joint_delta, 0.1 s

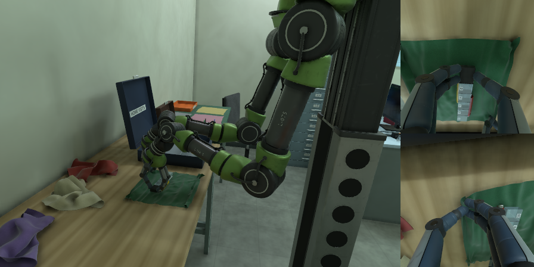R joints -12 11 91 -9 -63 -166, 592 -124 850, -1 0 -100, -100 0 1, 0, tips 0 -6 145, 12 3 147, -12 2 147. L joints -26 4 100 -15 -67 -158, 519 38 859, 0 1 -100, 100 -8 0, 22, tips 0 20 145, 12 -19 146, -12 -19 146. Torso joints 663. Base. Camera 219 847 1356, 15 -94 -31, -98 -18 5

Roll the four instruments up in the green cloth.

R500500500500500500501t500531479i500474485m500474485 L500499494499508503485t500479492i500518493m500519493 B500500500
